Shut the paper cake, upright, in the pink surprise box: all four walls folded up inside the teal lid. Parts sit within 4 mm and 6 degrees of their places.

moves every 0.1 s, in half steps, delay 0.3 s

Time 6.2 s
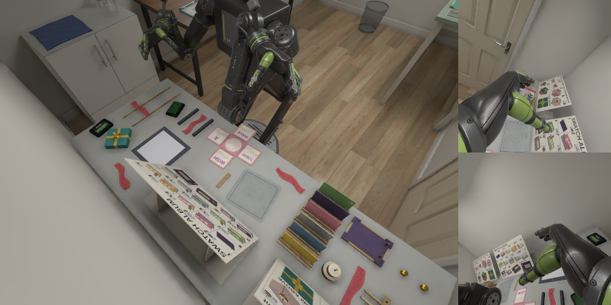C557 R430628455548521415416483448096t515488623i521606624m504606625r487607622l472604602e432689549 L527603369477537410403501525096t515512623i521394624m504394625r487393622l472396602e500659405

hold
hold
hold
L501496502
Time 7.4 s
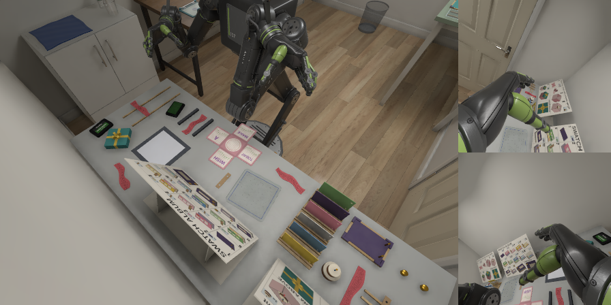C557 R440624451550521416417483447096t515488623i521606624m504606625r487607622l472604602e440683546 L538598366479537410403501523096t515512623i521394624m504394625r487393622l472396602e510653403

B470555514
B471551513
B475545512
B480537510
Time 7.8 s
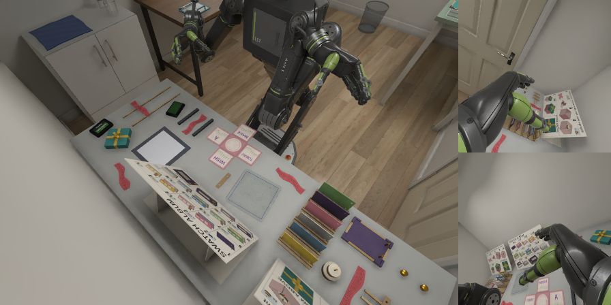C557 R469623438553521418419483443096t515488623i521606624m504606625r487607622l472604602e463683534 L570598358482537409402501519096t515512623i521394624m504394625r487393622l472396602e537653393

B485528507
B491516504
hold
hold
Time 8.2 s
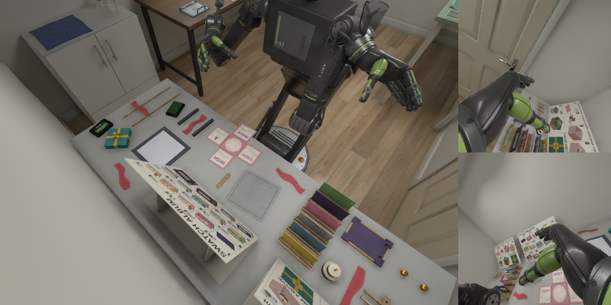C557 R491623429556522420421483441096t515488623i521606624m504606625r487607622l472604602e483683524 L595598352485537408401501516096t515512623i521394624m504394625r487393622l472396602e562653387

hold
hold
hold
hold
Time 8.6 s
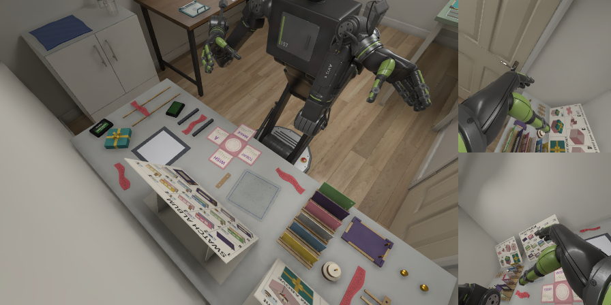C557 R493624428556521420421483441096t515488623i521606624m504606625r487607622l472604602e487683523 L597598352486537408401501516096t515512623i521394624m504394625r487393622l472396602e567653385

hold
hold
hold
hold
